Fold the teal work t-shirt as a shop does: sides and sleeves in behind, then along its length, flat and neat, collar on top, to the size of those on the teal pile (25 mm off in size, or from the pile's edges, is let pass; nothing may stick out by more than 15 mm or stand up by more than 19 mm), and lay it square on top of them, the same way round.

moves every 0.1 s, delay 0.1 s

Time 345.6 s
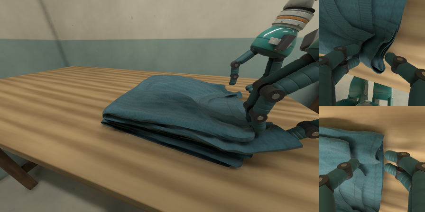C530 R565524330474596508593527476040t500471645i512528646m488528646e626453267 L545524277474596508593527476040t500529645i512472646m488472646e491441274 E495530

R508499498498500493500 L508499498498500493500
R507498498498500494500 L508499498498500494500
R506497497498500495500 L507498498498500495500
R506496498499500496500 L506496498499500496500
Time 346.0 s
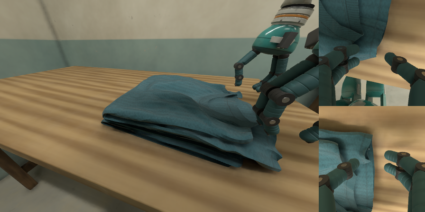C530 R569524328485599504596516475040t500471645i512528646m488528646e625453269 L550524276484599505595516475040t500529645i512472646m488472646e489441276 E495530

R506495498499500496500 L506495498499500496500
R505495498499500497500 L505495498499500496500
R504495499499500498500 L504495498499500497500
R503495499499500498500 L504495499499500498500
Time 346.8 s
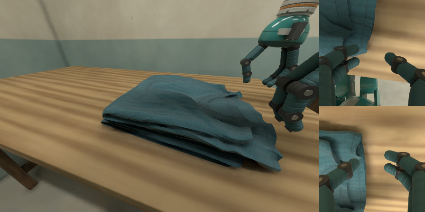C530 R573520327493600502596507475040t500471645i512528646m488528646e625451269 L554520274493600502596508475040t500529645i512472646m488472646e487439277 E495530

R500500500
hold
hold
E492493
E471473
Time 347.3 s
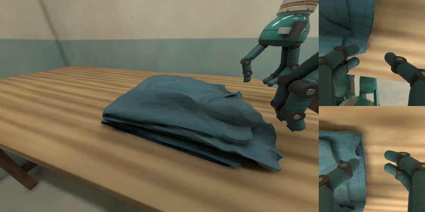C530 R573520327494600502597507475040t500471645i512528646m488528646e624451269 L554520274493600502597507475040t500529645i512472646m488472646e487439277 E495530

E446450
E434438
E444447
hold
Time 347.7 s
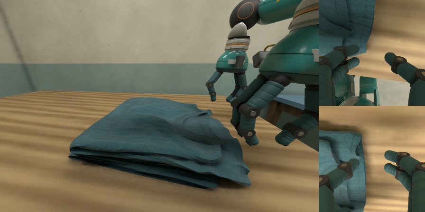C519 R549525339493600501600507496040t500471645i512528646m488528646e612456293 L542525284493600501600507496040t500529645i512472646m488472646e476445272 E483519

hold
hold
hold
hold
hold
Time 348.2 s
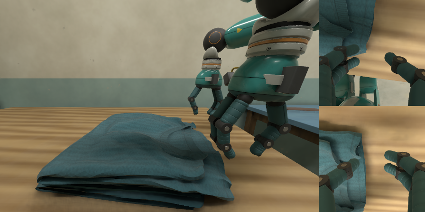C514 R540527343493600500600507504040t500471645i512528646m488528646e606459302 L537527287493600500600507504040t500529645i512472646m488472646e472447270 E478514

hold
R498498500500500501500t500501500i500499500m500499500 L498498500500500501500t500499500i500501500m500501500
R495497500500500502500t500506499i500495499m500496499 L495497500500500502500t500494499i500505499m500505499
R492495501500500504500t500502500i500498500m500499500 L493495500500500503500t500498500i500502500m500502500
R490495501499500505500t500506499i500495499m500495499 L491495500500500504500t500493499i500506499m500506499
R489495501499500505500t500498501i500501501m500501501 L489495500500500505500t500502501i500499501m500498501
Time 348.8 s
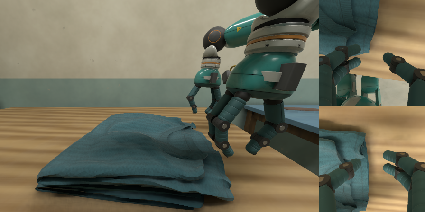C514 R537526343490599500599510504034t500475645i512525646m488526646e606459302 L535526287490600500599510504034t500526645i512475646m488475646e471446269 E478514

R487496501500500506500 L488495500500500506500m500498501
R486496502500500506500 L487495500500500507500
R485496501500500506500 L486496500499500507500i500498500
R485498501500500507500i500501500e498497501 L485498500499500507500
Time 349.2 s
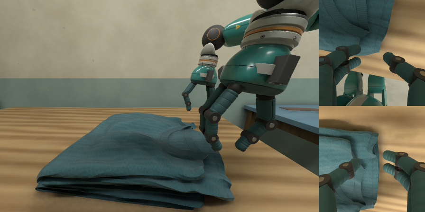C514 R532524344482598499598518504036t500473646i512525647m488526647e605459303 L529524287482598500598518504036t500527646i512475647m488474647e471444269 E478514

R485499501500500508500e498498501 L485499500500500507500
R485500502500500507500e498503502 L486500500500500507500
R486502501500500506500 L486501500500500506500
R487501501500500506500 L487501500500500506500
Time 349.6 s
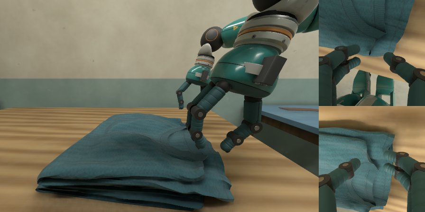C514 R525524344472596499596528504036t500473646i512526647m488526647e604460304 L523524287472596499596528504037t500528646i512473647m488474647e471443269 E478514

R489501500500500505500 L489501500500500505500
R491502500500500504500 L492502500500500504500
R493502500500500504500 L493501500500500503500
L496501500500500502500
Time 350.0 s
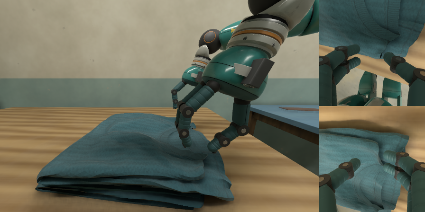C514 R520524344464593499593536504037t500473646i512526647m488526647e603461305 L518524287465593500593535504037t500528646i512473647m488474647e471442269 E478514

hold
hold
R500501501501500499500 L501501499
R500502501501500498500 L501503498500500501500
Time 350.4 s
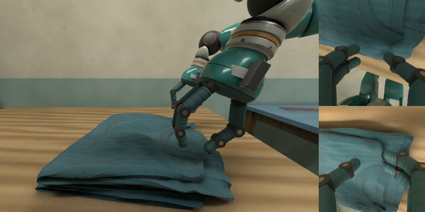C514 R519524344462593499593538504037t500473646i512526647m488526647e603461304 L516524287463593500593537504037t500528646i512473647m488474647e471443269 E478514

R499504500500500497500 L502504497
R499505500500500496500 L502505497500499502500
R500506500500500496500 L502506497
R500507501500500496500 L502506496500500502500
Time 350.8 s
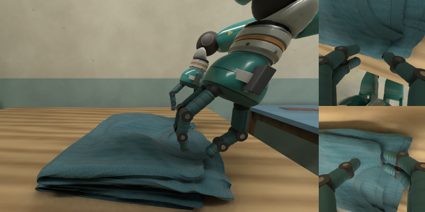C514 R519525344466594500594534504037t500473646i512526647m488526647e602462306 L517525286462592500592538504037t500528646i512473647m488474647e473444268 E478514

R499507501500500496500 L502507496
R499508500500500496500 L502508497501500502500
R500509500500500497500 L502508498
R500509500500500497500 L501508498500500501500
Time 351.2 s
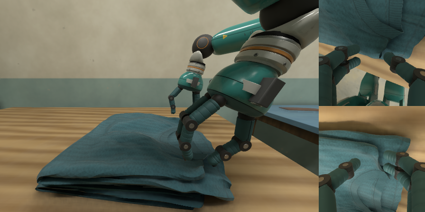C514 R518529345472596500596528504037t500473646i512526647m488526647e599463307 L518529284459591500591541504037t500528646i512473647m488474647e476446268 E478514

R500508500 L501508498
R499507500501500498500 L500507498
R499506500 L500505499
R499504500 L500504499
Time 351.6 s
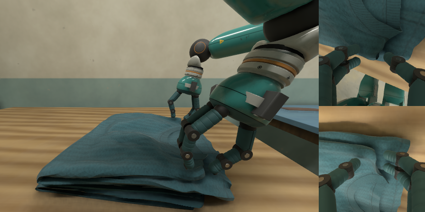C514 R519533345475597500597525504037t500473646i512526647m488526647e597465308 L518532283458591500591542504037t500528646i512473647m488474647e477448268 E478514

R500502500
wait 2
Rt500501500i500498500m500499500 Lt500499500i500501500m500501500
R499501500499500501500t500505500i500494500m500495500 L499501501500500501500t500495500i500505500m500506500
R498501500499500502500 L498501501
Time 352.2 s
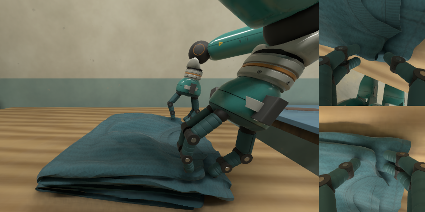C514 R518534345476597501597524504036t500473646i512526647m488526647e597465309 L518533283458591500591542504037t500528646i512473647m488474647e477448268 E478514

R497501500500500503500t500505500i500494500m500495500 L497501501500500501500t500495500i500505500m500506500
R497500500500500504500t500505500i500494500m500495500 L496501501500500501500t500495500i500505500m500506500
R497501500500500503500t500505500i500494500m500495500 L497502501500500502500t500495500i500505500m500506500
R497501500500500503500t500505500i500494500m500495500 L497502501t500495500i500505500m500506500
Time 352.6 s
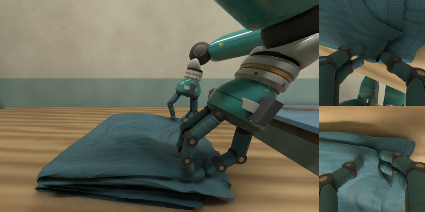C514 R517534345472596500596528504024t500479646i512519647m488520647e598466308 L517533283456590500590544504024t500522646i512479647m488481647e477449268 E478514

R497501500500500503500t500505500i500494500m500495500 L497501500500500501500t500495500i500505500m500506500
R498500500500500503500t500505500i500494500m500495500 L497501501500500501500t500495500i500505500m500506500
R497501499500500503500t500505500i500494500m500494500 L497501501t500495500i500505500m500506500
R497501499500500503500t500505500i500494500m500494500 L497501501500500501500t500495500i500505500m500506500
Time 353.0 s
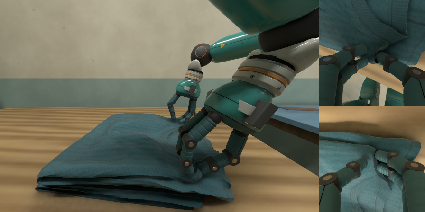C514 R516534345468595500594532504011t500485646i512512647m488515647e599466308 L516534284455589500589545504012t500515646i512485647m488488647e477449268 E478514

R497501500499500503500t500505500i500494500m500494500 L497501501500500502500t500495500i500505500m500506500
R497500500500500503500t500505500i500494500m500494500 L498501500t500495500i500505500m500506500
R498500500500500502500t500505500i500493500m500494500 L499501500t500495500i500506500m500506500
Rt500506499i500494499m500494499 Lt500495500i500506500m500506500
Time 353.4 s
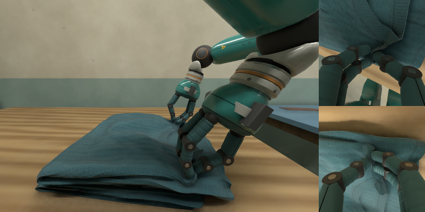C514 R514535344463593499593537504000t500490646i512506648m488508647e599467308 L515535284453588500588547504000t500510646i512491647m488494647e478449268 E478514

Rt500507499m500493499 Lt500494500i500506500m500505499
Rt500505498i500494497m500496498 Lt500493499i500506499
Rt500511495i500489495m500492496 Lt500493497i500505498m500507497
Rt500516492i500485493m500487494 Lt500487493i500510495m500512494
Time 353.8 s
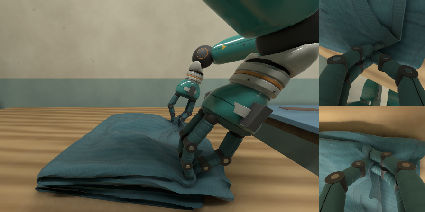C514 R514535345463593499593537504000t500492646i512505648m488504647e599467307 L514535284453588500588547504000t500507647i512495647m488496648e478450268 E478514

Rt500518490i500483492m500486493 Lt500482490i500514493m500516492
Rt500518491 Lt500481490i500514493m500516492
Rm500487494 Lt500482491
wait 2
R501498500500500501500 L500498500
R502496501 L500496500
R502495501501500502500 L501494501
R501494501 L501494501
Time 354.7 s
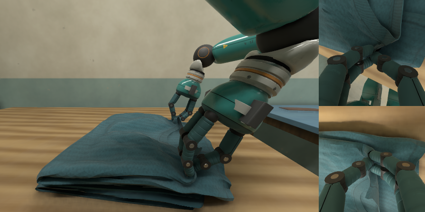C514 R515533345462592500592538504000t500493646i512504648m488504647e600467307 L514534284453588500588547504000t500506646i512495647m488496648e477449268 E478514

R502495500500500502500 L501494500
R502495500 L501495500
hold
hold
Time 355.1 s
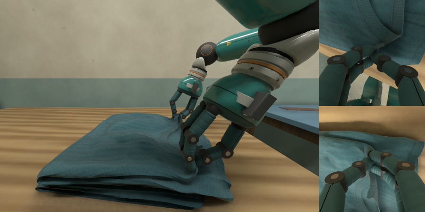C514 R515531345459591500591541504000t500493646i512504648m488504647e602466306 L515531284453588500588547504000t500506646i512495647m488496648e477448268 E478514

hold
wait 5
R501500501 L502499500499501500500
R502499501500500501500 L503499500
R504499501 L504499500
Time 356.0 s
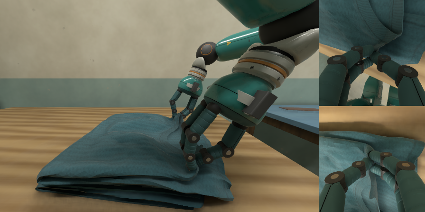C514 R516531345459591500591541504000t500493646i512504648m488504647e602466306 L515531285453588499588547503000t500506646i512495647m488496648e478448268 E478514

R505499500 L504499500
R505499500500499501500 L505499501
R506499501 L506499501
R507499501 L506499501
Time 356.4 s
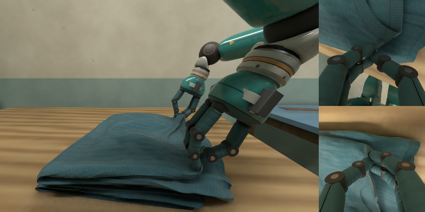C514 R518531345458591500591542505000t500493646i512504648m488504647e603465305 L517531285453588499588547503000t500506646i512495647m488496648e479448267 E478514

R507499501500500501500 L505499501
R506499501 L506498500
R506499501 L506498500
R506499501500500501500 L505499501
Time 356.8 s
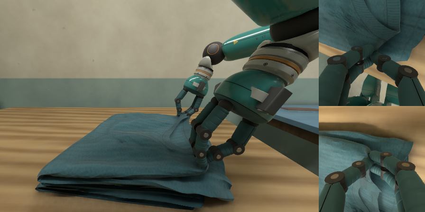C514 R520530346457590500590543505000t500493646i512504648m488504647e605465303 L520530285453588499588547503000t500506646i512495647m488496648e481449266 E478514

R505499500 L504499501
R504499500 L504499500
R504499500 L504500500
L502500500
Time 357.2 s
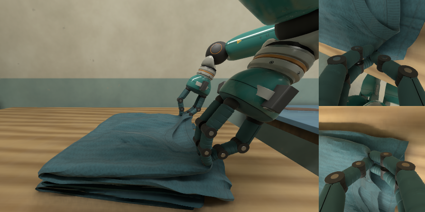C514 R522530346456590500590544505000t500493646i512504648m488504647e607464302 L522529285453588499588547503000t500506646i512495647m488496648e483450266 E478514

hold
hold
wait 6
R501500501499501500500 L501500500501500499500
R503500501 L503501500501499498500
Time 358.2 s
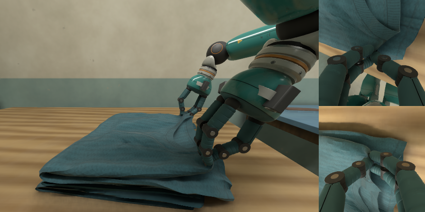C514 R523530346456590500590544505000t500493646i512504648m488504647e607464302 L522529285453588499588547503000t500506646i512495647m488496648e483450265 E478514

R504500500 L504501501
R505501500 L504501500500500499500
R505501501 L504500500
R505501501500500499500 L504500500501500499500
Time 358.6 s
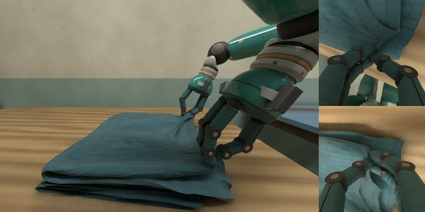C514 R524530346456590499590544504000t500493646i512504648m488504647e608464301 L523530285455589500589545504000t500506646i512495647m488496648e484450265 E478514

R505500501 L505501501501500498500
R506500500500500499500 L506501501500500498500
R506501500 L506501500
R506501500500500499500 L506501500500500499500
